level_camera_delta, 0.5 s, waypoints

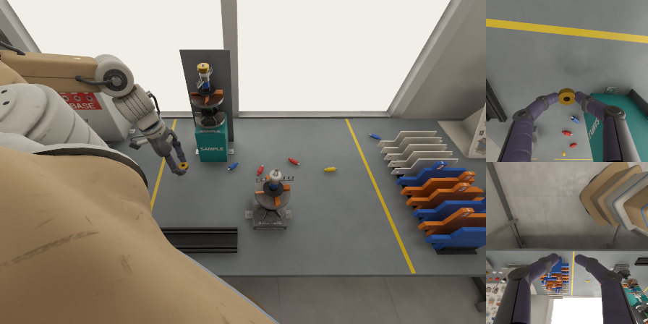R 449 296 -74, 2 97 25, -100 0 5, 24, tips 0 -21 146, 0 20 147. L -181 545 444, 26 96 4, -13 0 99, 21, tips 0 19 145, 0 -19 146. Base. Head 48 50. Camera 609, 0 77 64, 100 0 0

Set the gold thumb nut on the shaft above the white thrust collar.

R501500500500500500500t500499500i500500500 L621379419499548500485t500485493i500523491 B500500500
